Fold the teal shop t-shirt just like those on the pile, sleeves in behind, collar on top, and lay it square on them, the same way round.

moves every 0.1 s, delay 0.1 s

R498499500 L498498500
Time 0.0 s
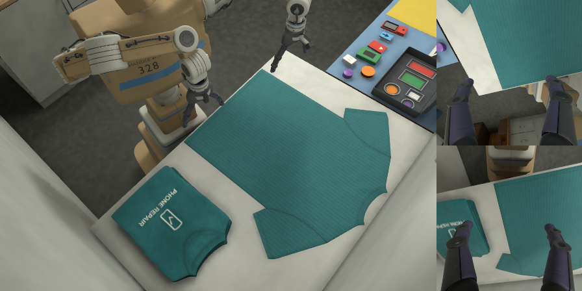C560 R472732414500600500583500556126t500426646i500574647e417653407 L548726464500600500418500443126t500575646i500426647e538648518

B495501504
B484502514
B470503526
B456505538
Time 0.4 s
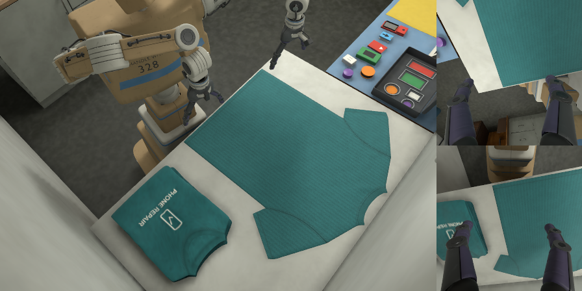C560 R472732421499600500580500560126t500426646i500574647e416653413 L546726475500600500420500440126t500575646i500426647e534648530

B447506545
L498499502 B444506547
B447505546
B454504540
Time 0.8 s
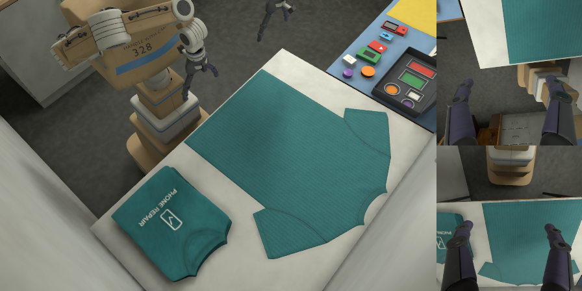C560 R467732451500600499571501570126t500426646i500574647e415653433 L534726514500600500429500430126t500575646i500426647e515648564

B466504529
L500499497 B480503517
hold
hold
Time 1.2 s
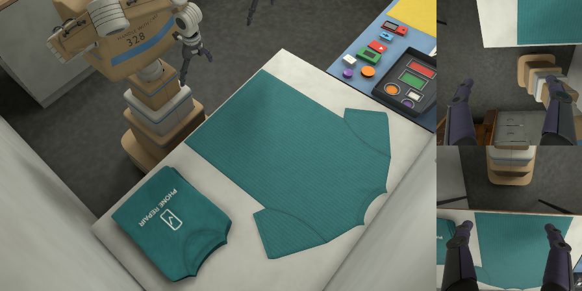C560 R465732461500600499567501574126t500426646i500574647e414653441 L527726528500600500433500426126t500575646i500426647e506648577

hold
R497498502
hold
hold
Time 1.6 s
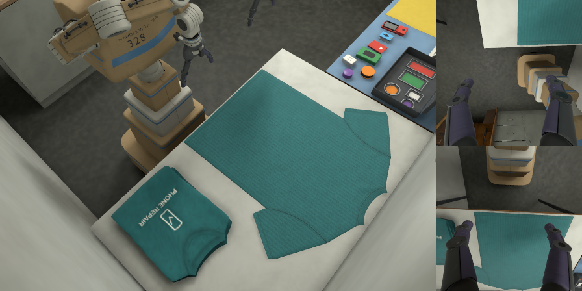C560 R465732461500600500567500574126t500426646i500574647e413653442 L528726528500600500433500426126t500575646i500426647e506648578

hold
hold
hold
hold
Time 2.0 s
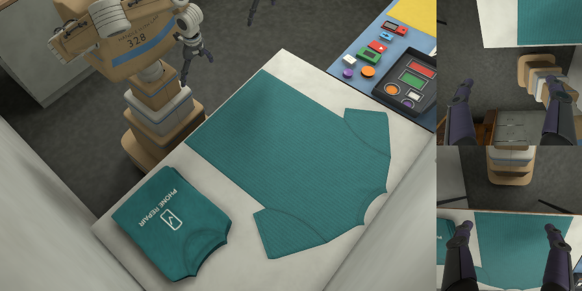C560 R465732461500600500567500574126t500426646i500574647e413653441 L528726528500600500433500426126t500575646i500426647e506648578

B501500500
B506502500
B512504500
B518505500
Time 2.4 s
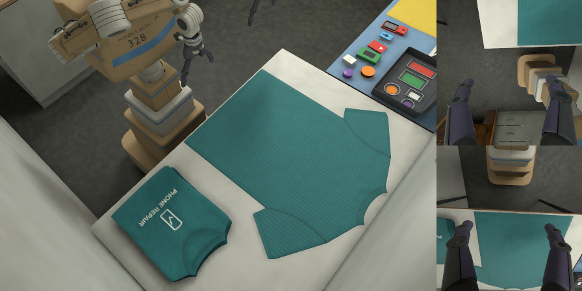C560 R467732460500600500567500574126t500426646i500574647e416653440 L530726527500600500433500426126t500575646i500426647e509648576

B524507500
B530509500
B535510500
B538511500
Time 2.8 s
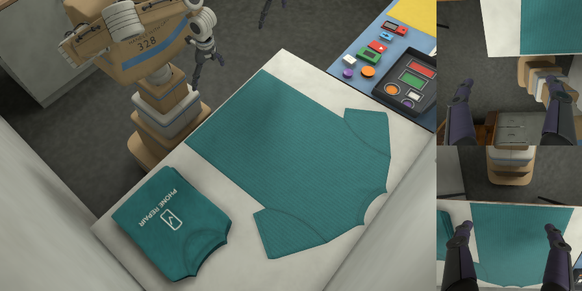C560 R479732454500600500567500574126t500426646i500574647e428653435 L542726521500600500433500426126t500575646i500426647e520648571

B542512500
B544513500
B545513500
B545513500
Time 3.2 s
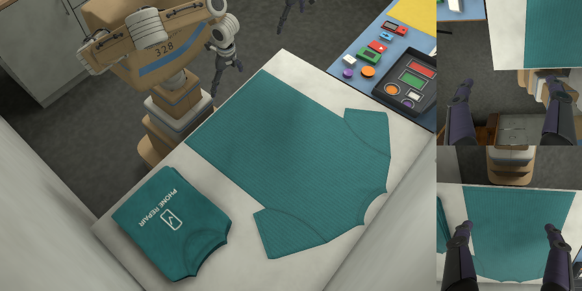C560 R497732446500600500567500574126t500426646i500574647e445653426 L559726512500600500433500426126t500575646i500426647e538648562

B543512501
B542512501
B538511500
B535510500
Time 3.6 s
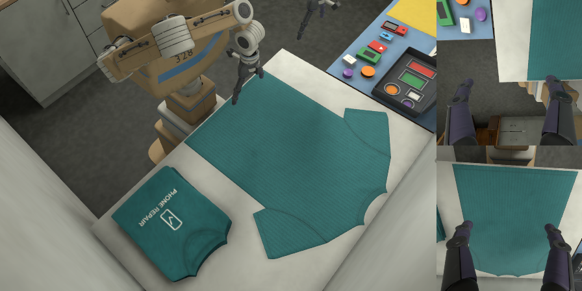C560 R514732437500600500567500574126t500426646i500574647e462653418 L576726504500600500433500426126t500575646i500426647e555648554

B530509500
B525508500
B519505500
B512503500
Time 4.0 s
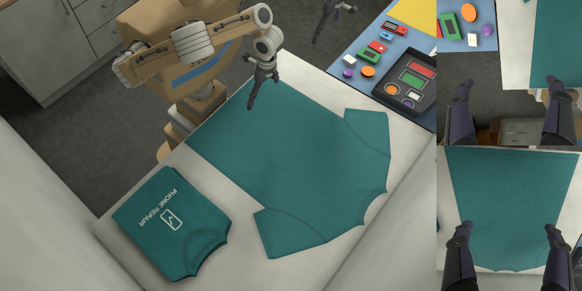C560 R525732432499600500567501574126t500426646i500574647e472653413 L587726499500600500433500426126t500575646i500426647e565648550

B506502500
hold
hold
hold
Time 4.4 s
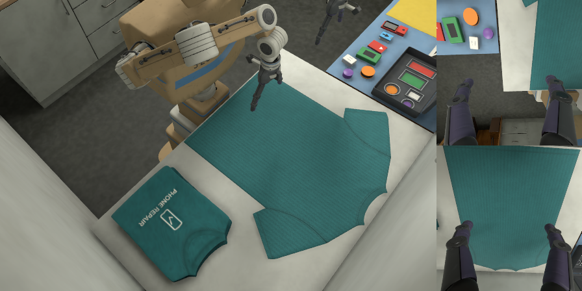C560 R526732432500600500567500574126t500426646i500574647e474653412 L588726499500600500433500426126t500575646i500426647e566648549

hold
R499500499 L499500499e498498497
R498506500e507518496 L498506500e490494495
R498514500e512533493 L498513500e483495492
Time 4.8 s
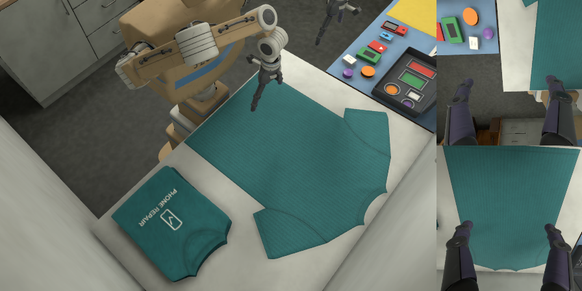C560 R526733432500600500567500574126t500426646i500574647e475656411 L588727499500600500433500426126t500575646i500426647e564647548

R498519499e510534495 L499517500e483502491
R498517500e505525499 L499516500e489509494
R498510501e502514502 L498510501e496510498
hold
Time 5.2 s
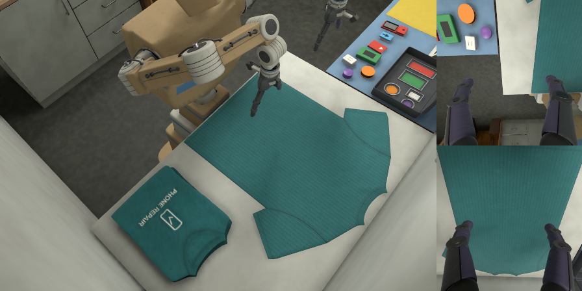C560 R526741432500600500567500574126t500426646i500574647e477667409 L588735499500600500433500426126t500575646i500426647e559649546

L498498500
hold
hold
hold
R499499500
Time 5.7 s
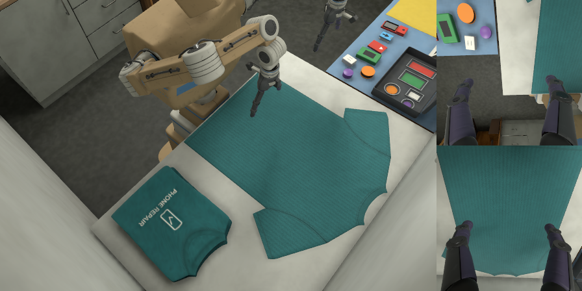C560 R526741432500600500567500574126t500426646i500574647e477667409 L588734499500600500433500426126t500575646i500426647e559649546

R502499501501500498500
R509498503504501495500
R519496504508503490500e502512485
R530493503511506486500e502518478
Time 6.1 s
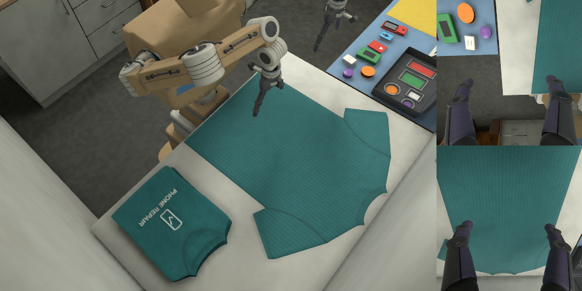C560 R531740433508600505568491573126t500426646i500574647e477669406 L588734499500600500433500426126t500575646i500426647e559649546

R538489499514509482500e500522473
R546483491516514478500e498528468
R552478476519522476500e495536463
R554475454521530475500e491542460
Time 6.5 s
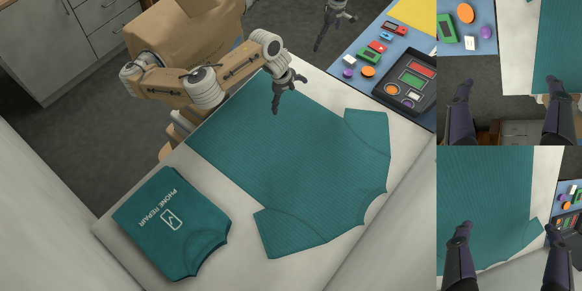C560 R552733428539589522573455551126t500426646i500574647e476680393 L588734499500600500433500426126t500575646i500426647e559649546

R551476425522539475500e485549458
R538485395521547478500e480551460
R518500365520555482500e471556462
R492517347520561487500e467558468
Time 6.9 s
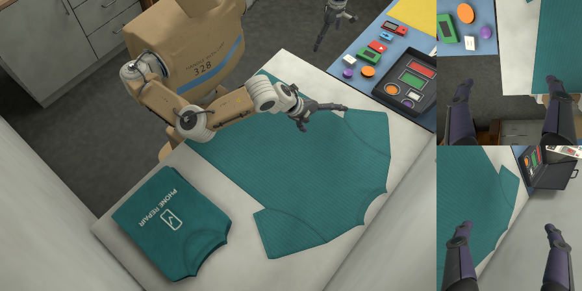C560 R568727384575566504565426483126t500426646i500574647e467701376 L588734499500600500433500426126t500575646i500426647e559649547

R472526360519559489500e469559479
R470521399519552486500e476558492
R480510442521543482500e489556506
R485503467522537480500e498552517
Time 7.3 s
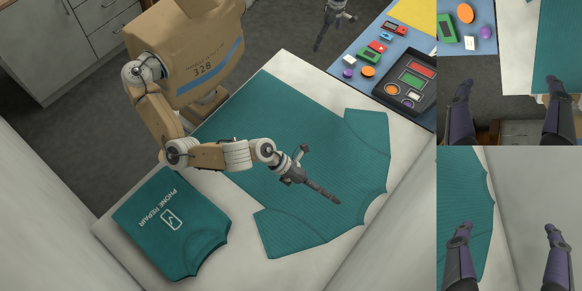C560 R557735339576555465515433427126t500426646i500574647e457725372 L588734498500600500433500426126t500575646i500426647e559649547

R477509472525537482500e498550522
R464519471527537485500e496545523
R455529471527535488500e493541522
R451536476526532492500e492535520
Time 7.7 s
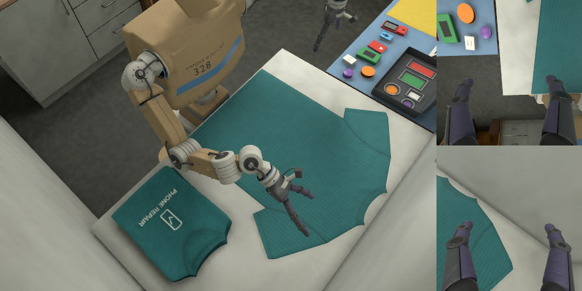C560 R543744326565556449460468414126t500426646i500574647e456744382 L588734499500600500433500426126t500575646i500426647e559649547

R452538483523528495500e491528518
R456535489520524497500e491522515
R464527494515518498500e493514510
R475519497511513499500e494509506
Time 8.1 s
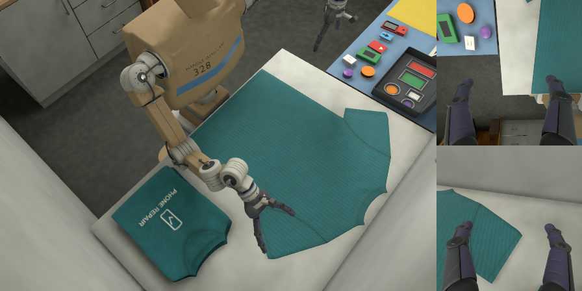C560 R524760321551568448431497428126t500426646i500574647e453755390 L588734499500600500433500426126t500575646i500426647e559649547

R487509499505507500500
hold
hold
hold
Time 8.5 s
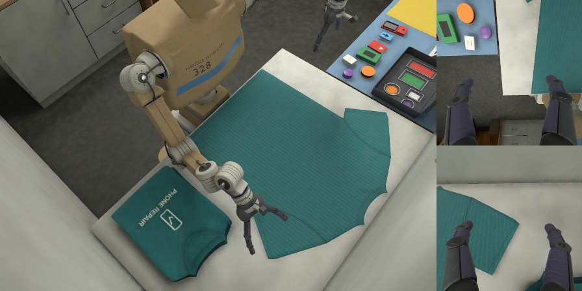C560 R521763320548571448427500432126t500426646i500574647e452756391 L588734498500600500433500426126t500575646i500426647e559649547

R499498501500500500500
Lt500497500i500504500
L500499502499497500500t500488500i500512500
L502498504497493501500t500488500i500512500e506507508
L504498506495489501500t500490500i500511500e508510515
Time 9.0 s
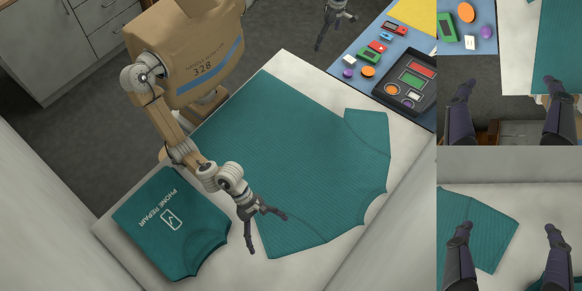C560 R521763320548571448427500432126t500426646i500574647e452756391 L589734499499600498437498422112t500565646i500436647e560650549

L506498508493485502500t500493500i500511500
L507497508492483502500t500494500i500511500
L507498508493483502500t500495500i500511500
L506498508493483503500t500494500i500511500
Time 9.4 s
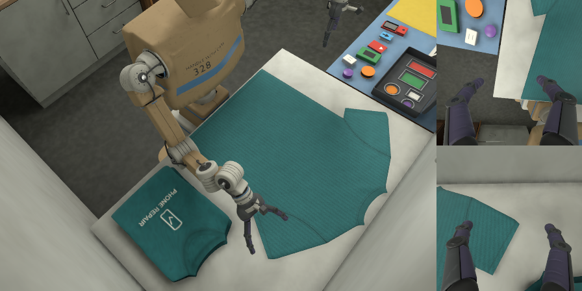C560 R521763321548571448427500432126t500426646i500574647e452756391 L592734502498599487458487410091t500556646i500449647e562655558

L505498507493483503500t500493500i500511500
L505499507492483503500t500492500i500511500
L505500506492484504500t500492500i500512500
L504500505493484505500t500492500i500512500
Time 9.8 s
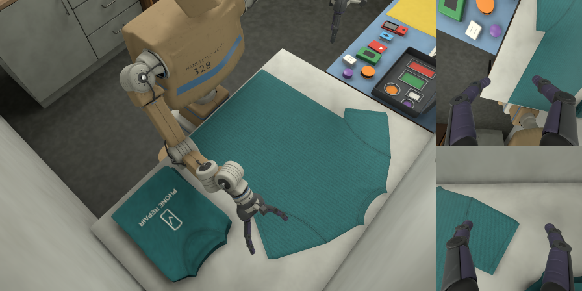C560 R521762321548571448427500432126t500426646i500574647e452756391 L595734504496597474483474405069t500547646i500461647e563661568

L504500505493484505500t500492500i500505500
L504500504493484505500t500492500i500505500
L503501504492484506500t500489500i500504500
L502502503492485507500t500499499i500504499
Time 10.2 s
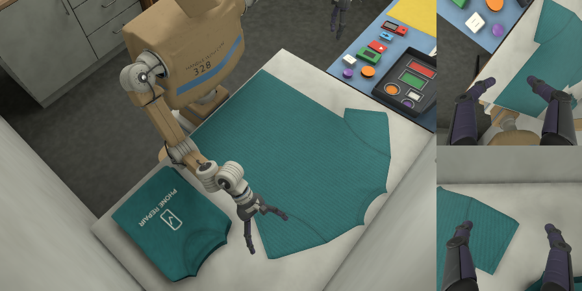C560 R521763321548571448427500432126t500426646i500574647e452756391 L597735506495593463509463407052t500537647i500469647e564669575

L502502502492485507500t500491498i500517496
L502502501493485508500t500497500i500502500
L501503500493485509500t500488498i500513497
L501503499492485509500t500498501i500493502
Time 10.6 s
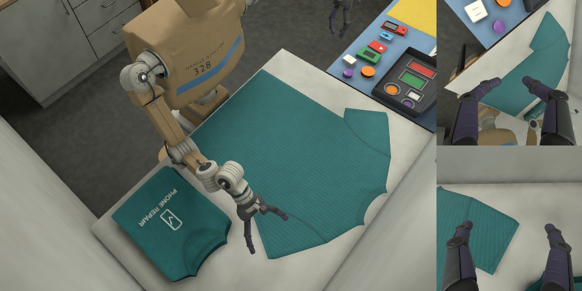C560 R521763321548571448427500432126t500426646i500574647e452756391 L599736506494587451534456417036t500530646i500477646e565678581

L500504498492486509500
L500504497492487510500
L499504496492487511500
L499504495493487512500i500498500
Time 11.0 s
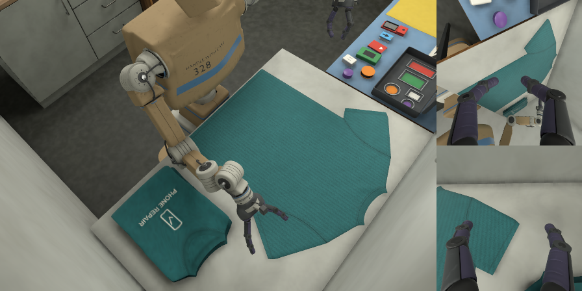C560 R521763321548571448427500432126t500426646i500574647e452756391 L600738504491579440558455432041t500529646i500472647e566690585

L498504493493488512500
L497504492492488512500
L497504491492489512500
L496504490493490513500
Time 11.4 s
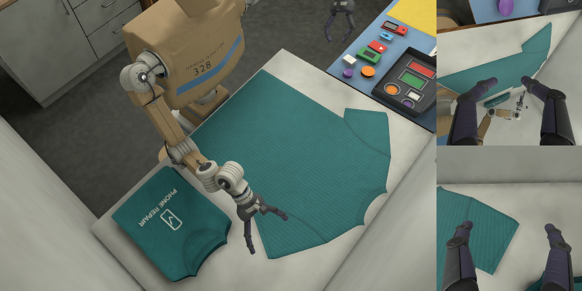C560 R521763321548571448427500432126t500426646i500574647e452756391 L599741500489570430577461449042t500529646i500471647e567701586

L495504489493490514500
L496502492495493509500
hold
L497499500500500501500
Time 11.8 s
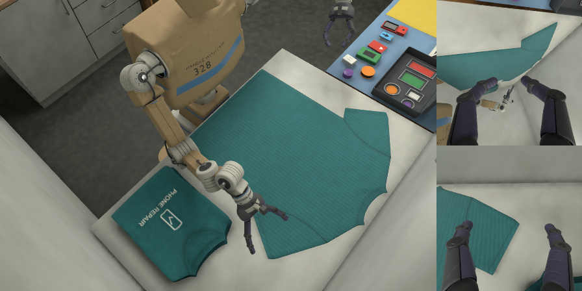C560 R521763321548571448427500432126t500426646i500574647e452756391 L599742497487564424586470459042t500529646i500471647e567708586

hold
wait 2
L498498501
Rt500509500i500491500 L497499499499499502500
Rt500512500i500488500 L495501493496495508500
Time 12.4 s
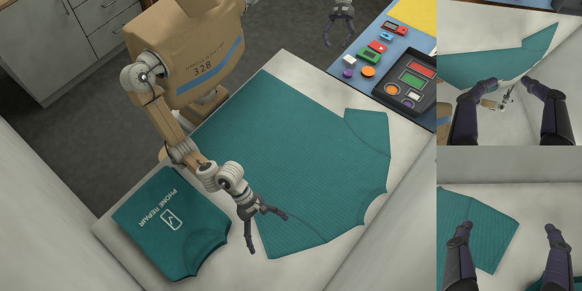C560 R521763321548571448427500432126t500426646i500574647e452756391 L598742497486564424586471459042t500529646i500471647e567707586

Rt500511500i500489500 L494503487494493513500
Rt500508499i500490499 L493503483493492515500e500506501
R499500500t500506500i500489500 L492502482494493516500e500503499
Rt500506500i500489500 L491501481494494517500e502503497
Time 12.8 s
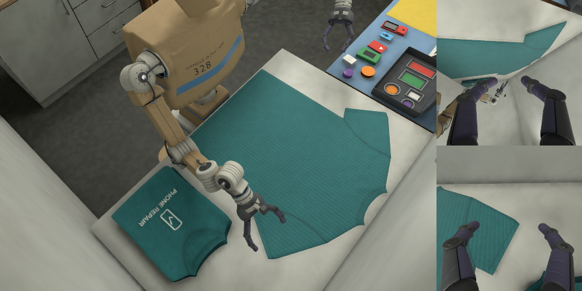C560 R521763321548571448427500432102t500440646i500559647e452756391 L596744490482555418594486470042t500529646i500471647e567711586

R498500499t500506500i500488500 L491500479494494517500e502509495
R498500499t500507500i500489500 L489500479494494517500
R499500500t500507500i500489500 L488499477494495518500
R499500500t500508500i500488500 L486499476495497518500
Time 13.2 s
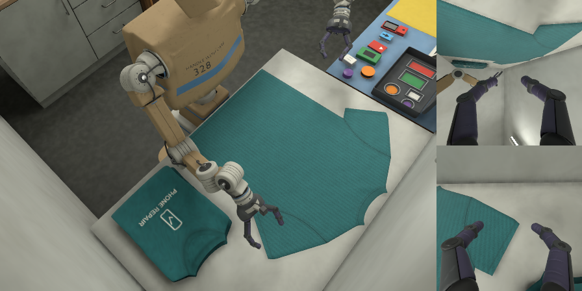C560 R521763320548571448427500432081t500448646i500545647e452756390 L592744481476543413597510478042t500529646i500471647e569718583

R499501500500499500500t500508500i500488500 L485498475496498518500
R499501500t500508500i500489500 L484497474497499518500
R499501500t500508500i500495500 L483495473497499518500
R499501499t500509500i500496500 L481494473498500518500
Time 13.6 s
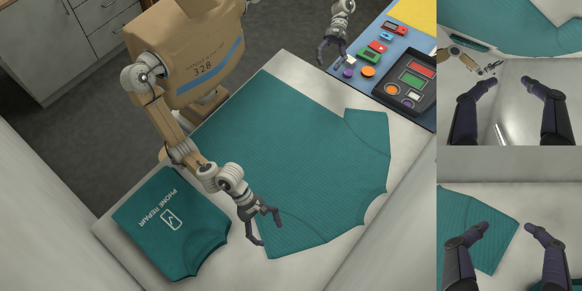C560 R521764320548571448427500431058t500457646i500532647e452756390 L586743470468531411591535480042t500529646i500471647e571729575

R499502499t500512500 L480494473499501518500
R499502500t500504499i500490498 L478493472499502519500
R499501500500499500500t500502500i500498500 L476492472500503519500
R499501500t500506499i500492498 L474491471501504518500
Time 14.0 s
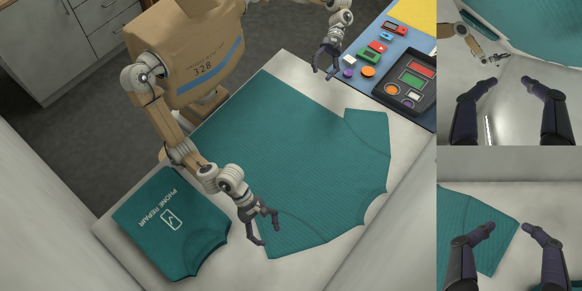C560 R521765320548571448427500431043t500467646i500527646e451757390 L576741458459520411577560478042t500529646i500471647e573738564

R499502499t500515497i500484495 L473491472502505518500
R499502499t500503500i500503500 L472491473503505517500
R499502500500499500500i500508502 L470490473504506517500
R499502500 L468490475505507517500
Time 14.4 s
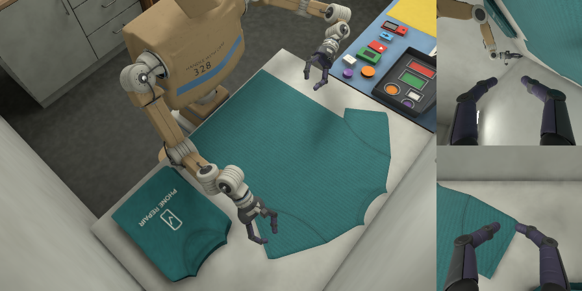C560 R522767320549571449428500431028t500475645i500520644e451757390 L564737446448512415557579476042t500529646i500471647e574744551

R500503500 L466489476506507516500
R500503499 L465490477507507515500
R499502499500499499500 L463491478509508514500
R499502500 L463492480510508513500
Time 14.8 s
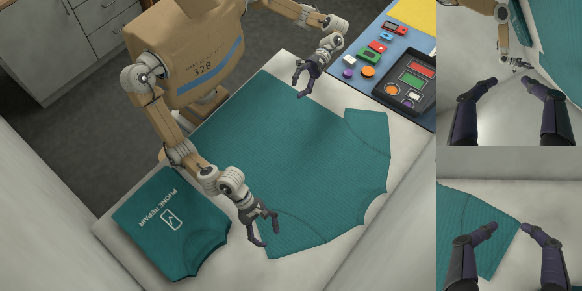C560 R522768319549571449429500430041t500471646i500529647e450757390 L549733436437507423533592481042t500529646i500471647e574747536

R500503500500499500500 L463493483510508513500
R500503500 L463494485511508512500
R499502500 L462495487513509510500
R499502500 L462497489514509509500
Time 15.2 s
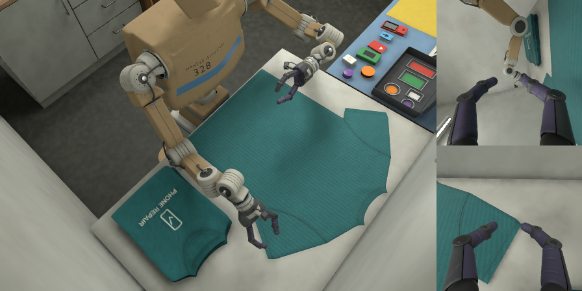C560 R522770319550571450429500429041t500471646i500529647e450757390 L532731429426507433514599494042t500529646i500471647e572748523

R500502500500499500500 L461499491515508508500
R500502500 L463501493516507506500
R500502500 L464502495517507505500
R500503500 L467504497517506504500
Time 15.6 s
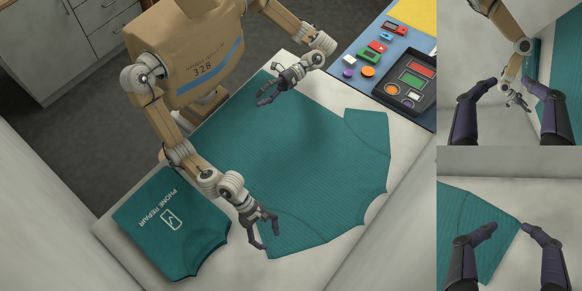C560 R522772318550571451430500429041t500471646i500529647e449757390 L516732425418513444504598517042t500529646i500471647e569746511

R500502500500499500500 L469507499517505503500e498490480
R500502501 L471509500518504502500e501486484
R500502501 L474510502519503501500e500486484
R500502500 L477512503519503499500e501485485
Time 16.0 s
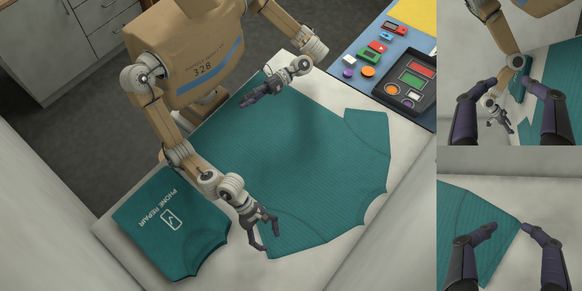C560 R523774318551571451431500428041t500471646i500529647e449757390 L503736425414524456503590543042t500529646i500471647e568741504

R500502500500499500500 L481514504518502498500e502484487
R501501501 L484515505518500497500e500486487
R501501501 L487515506518499496500e501485489
R500501501 L489516506518498496500e502483489
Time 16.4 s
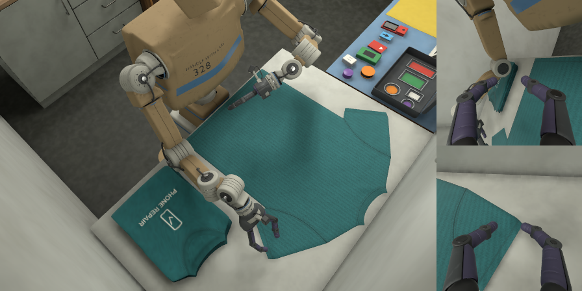C560 R523775318551571452431500427041t500471646i500529647e449757390 L495743427414538466507575566042t500529646i500471647e568735498

R500501501 L491517505518496495500e503481490
R500501501500499500500 L492518504518495495500e500486491
R500501501 L492519504517493496500e496494490
R500501501 L490519502515491498500
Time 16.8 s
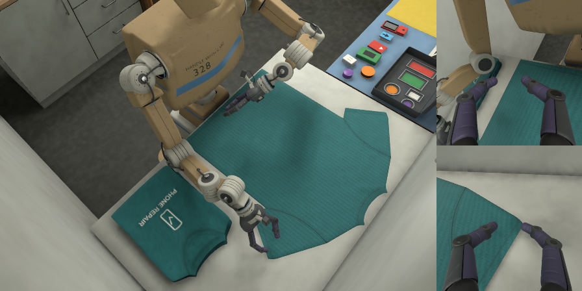C560 R523777317551571452432500427041t500471646i500529647e448757390 L491751429419553473507554584042t500529646i500471647e568730494

R500501501 L487519499514489499500
R500500501 L482519497513487501500e486516493
R500500501500499500500 L479518495511485503500
R500500501 L476517493509484505500
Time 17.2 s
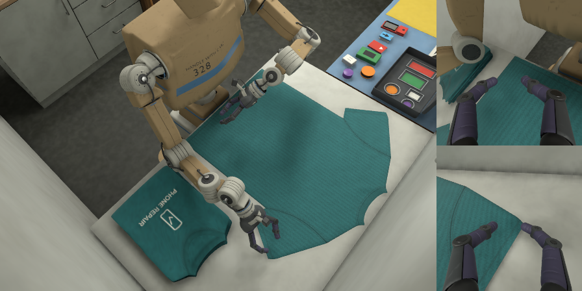C560 R524778317551571452432500427041t500471646i500529647e448758390 L485761428424559471491535593042t500529646i500471647e562736491

R500500501 L474516492508484506500
L474516492507484506500
R500500501 L474516492507483506500
L474516492508483506500
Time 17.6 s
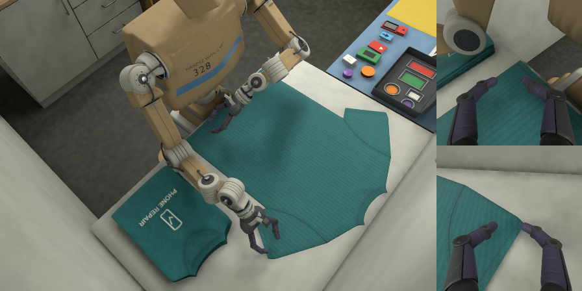C560 R524779317552571453432500426041t500471646i500529647e448758389 L474769423428557461466520592042t500529646i500471647e553747491

R500499501 L474516492508484506500
L474516492507484506500
L476515493506485505500
L481511494505488504500
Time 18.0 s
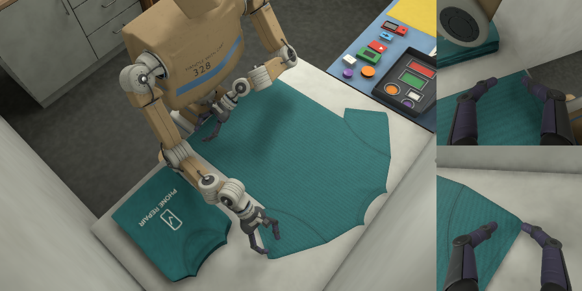C560 R524779317552571453432500426041t500471646i500529647e448758389 L462776419434557451444505583042t500529646i500471647e542755491

L488507497504492503500
L494503499502496501500
hold
hold
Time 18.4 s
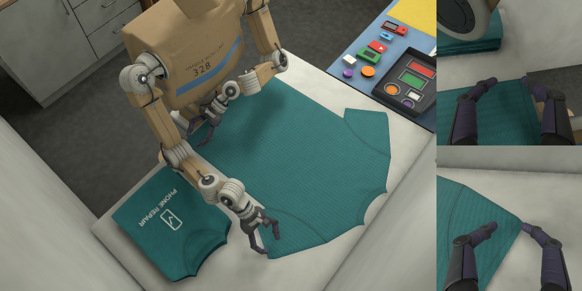C560 R524779317552571453432500426041t500471646i500529647e448757389 L458779418437558448436499577042t500529646i500471647e538757491

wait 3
R499497502 L500498502
L501497502
R500497502
L500499502
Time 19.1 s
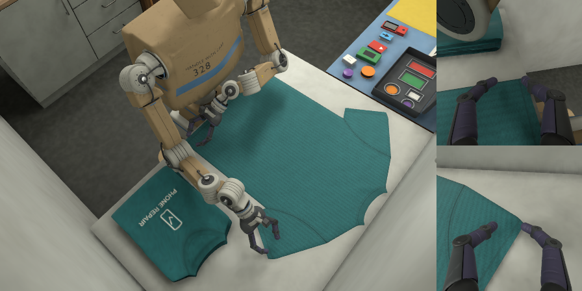C560 R524779317552571453432500426041t500471646i500529647e448758389 L458779418437557448436500577042t500529646i500471647e539757491

R500498502
hold
R501501501 L499501501499499500500
R502505500 L499505501
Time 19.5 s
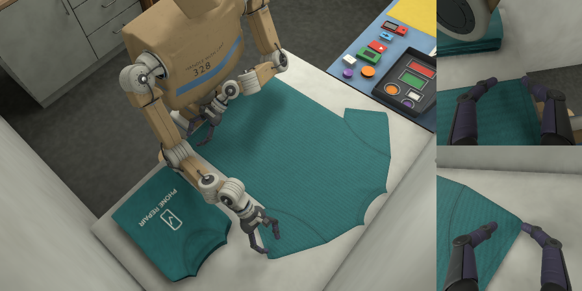C560 R524779317552571453432500426041t500471646i500529647e448758389 L458779418437557447436500577042t500529646i500471647e538758492

R503507499 L499508501500499500500
R503508499 L498509500500498500500
R503506500 L498508500
R502505500 L498507501500499500500
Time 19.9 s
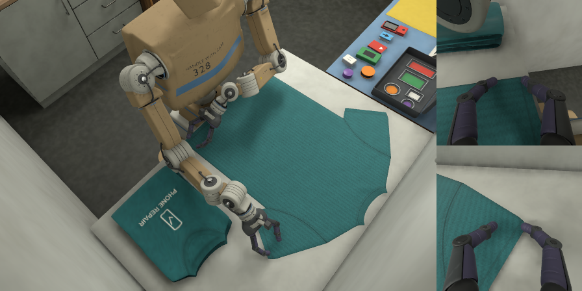C560 R525783316552571453432500426041t500471646i500529647e448757389 L457784418438557446434500575042t500529646i500471647e537760494

R502504500 L499505501
R501503500 L499503501500499500500
R501502501 L500502501
R501501501 L499502501
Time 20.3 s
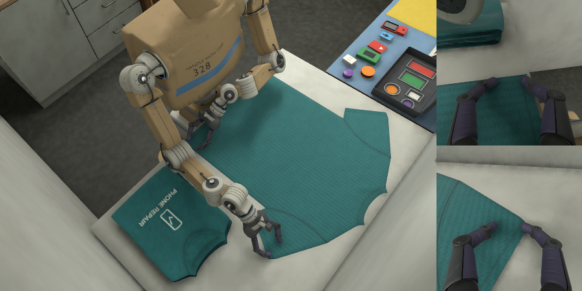C560 R526785316552571453433500426041t500471646i500529647e448757389 L457786418439557446434500575042t500529646i500471647e537761495

hold
R500499501
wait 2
L500499501
R499500502 L501500501
R499501502 L501501500
